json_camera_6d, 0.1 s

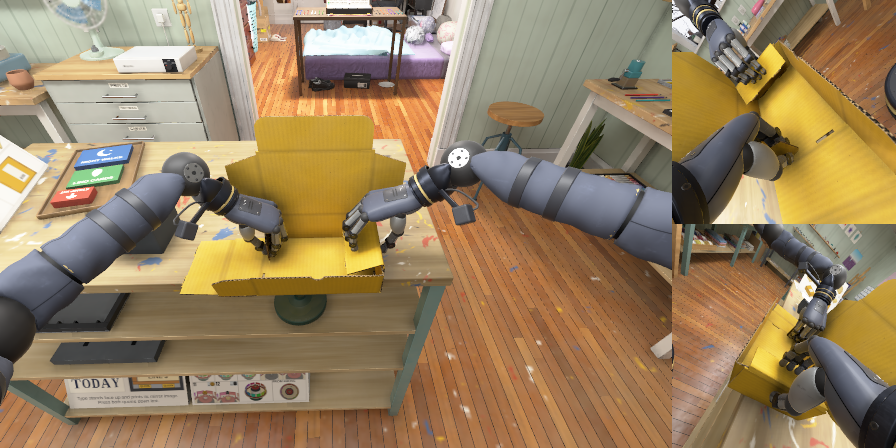R 65 41 608, -19 73 66, -98 -15 -12, 42, tips 14 19 124, 21 75 126, 4 77 125, -13 77 122, -27 78 110. L -142 54 665, 1 65 76, -100 3 -1, 0, tips 17 -41 123, 22 -53 126, 4 -52 124, -12 -50 121, -25 -49 108. Base. Head -1 42. Camera 505, 0 -74 -67
{"right": {"position": [0.065, 0.041, 0.608], "rotation": [-0.010, 0.667, -0.745, -0.982, -0.146, -0.117], "gripper": 0.042, "thumb": [0.014, 0.019, 0.124], "index": [0.021, 0.075, 0.126], "middle": [0.004, 0.077, 0.125], "ring": [-0.013, 0.077, 0.122], "little": [-0.027, 0.078, 0.110]}, "left": {"position": [-0.142, 0.054, 0.665], "rotation": [0.024, 0.756, -0.654, -1.000, 0.025, -0.008], "gripper": 0.000, "thumb": [0.017, -0.041, 0.123], "index": [0.022, -0.053, 0.126], "middle": [0.004, -0.052, 0.124], "ring": [-0.012, -0.050, 0.121], "little": [-0.025, -0.049, 0.108]}, "base": [0.000, 0.000, 0.000], "head": [-0.019, 0.731]}

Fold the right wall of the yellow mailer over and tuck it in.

{"right": {"position": [0.065, 0.044, 0.609], "rotation": [-0.010, 0.666, -0.746, -0.983, -0.145, -0.116], "gripper": 0.027, "thumb": [0.014, 0.023, 0.124], "index": [0.021, 0.075, 0.126], "middle": [0.004, 0.075, 0.126], "ring": [-0.013, 0.077, 0.122], "little": [-0.027, 0.079, 0.109]}, "left": {"position": [-0.144, 0.069, 0.675], "rotation": [0.032, 0.739, -0.673, -0.999, 0.024, -0.021], "gripper": 0.000, "thumb": [0.022, -0.079, 0.099], "index": [0.019, -0.029, 0.113], "middle": [0.005, -0.042, 0.119], "ring": [-0.012, -0.046, 0.119], "little": [-0.027, -0.049, 0.108]}, "base": [0.000, 0.000, 0.000], "head": [-0.018, 0.731]}
